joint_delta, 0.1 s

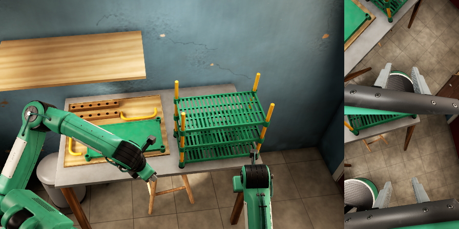R joints 120 77 -85 99 98 -104 -2, 521 -509 318, 33 6 -94, 41 -91 9, 44. L joints 125 1 -84 96 -75 85 -108, 437 -166 316, 33 -15 -93, -43 -90 -1, 44. Torso joints 498. Base. Camera -105 -505 1363, 60 27 -75, 41 -91 0

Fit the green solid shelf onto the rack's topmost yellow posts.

R482469486546501522527500 L478552485550500497501500 B500500500
